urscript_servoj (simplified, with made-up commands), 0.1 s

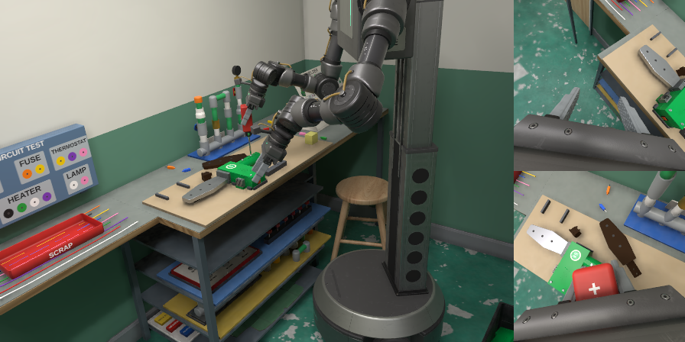R joints 11 3 -10 108 -50 -91 59, 517 -160 223, 48 1 -88, 2 -100 0, 42. L joints 33 52 -70 114 -27 -61 102, 480 290 187, 58 0 -82, 0 -100 0, 69. Torso joints 945. Base. Camera 455 1618 797, 1 -91 -41, -100 2 -8
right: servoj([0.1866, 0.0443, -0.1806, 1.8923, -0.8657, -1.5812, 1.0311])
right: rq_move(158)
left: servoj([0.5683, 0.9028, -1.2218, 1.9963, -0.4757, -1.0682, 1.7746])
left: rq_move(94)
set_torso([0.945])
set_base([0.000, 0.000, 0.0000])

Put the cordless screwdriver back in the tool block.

right: servoj([0.1642, -0.0447, -0.0664, 1.9621, -0.8750, -1.6620, 0.9236])
right: rq_move(181)
left: servoj([0.5662, 0.9058, -1.2235, 1.9976, -0.4673, -1.0665, 1.7694])
